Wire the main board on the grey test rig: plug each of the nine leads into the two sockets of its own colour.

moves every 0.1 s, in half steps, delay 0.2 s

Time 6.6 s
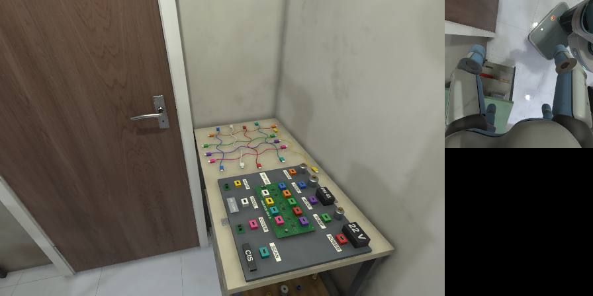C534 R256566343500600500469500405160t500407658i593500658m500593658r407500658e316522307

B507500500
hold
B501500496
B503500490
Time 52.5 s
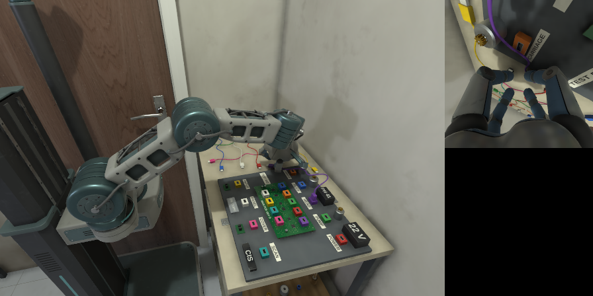C534 R550630427507584554402498517036t500473658i528500658m500528657r473500658e486557362

R502484509
R498474499499500502500
R491476495494494513500
R488484499487488523500
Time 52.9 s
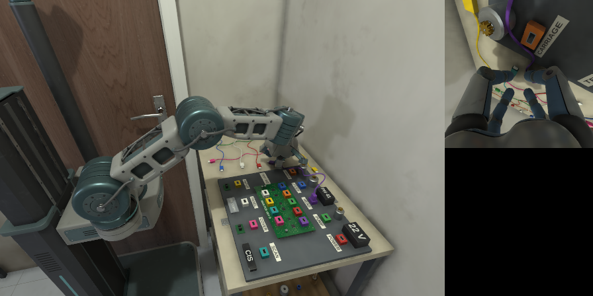C534 R551628430507584554402497517036t500473658i528500658m500528657r473500658e487556363

R489494503484484529500
R486496505483484531500
R487496503484484529500
R489498503487486525500
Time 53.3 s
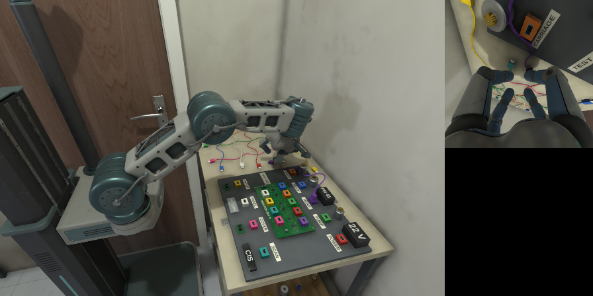C534 R548625429490588547402483510036t500473658i528500658m500528657r473500658e500555369

R489498501490488522500
R491500502
R495502503496496505500
hold
